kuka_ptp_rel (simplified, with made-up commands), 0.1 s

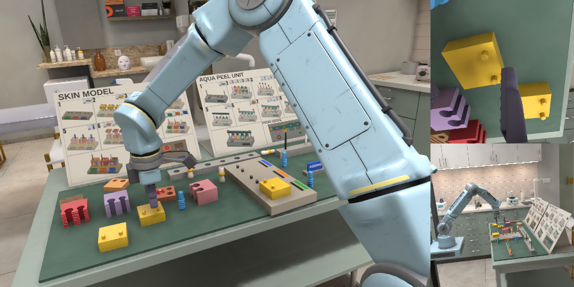R joints -2 38 34 101 -42 59 -59, 528 216 68, 0 0 -100, -100 -1 0, 65. Torso joints 489. Camera -77 265 409, 89 -30 -34, -34 -94 -7

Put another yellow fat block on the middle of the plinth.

PTP_REL {A1 -0.24, A2 0.26, A3 -0.07, A4 -0.17, A5 -0.18, A6 0.06, A7 -0.08}
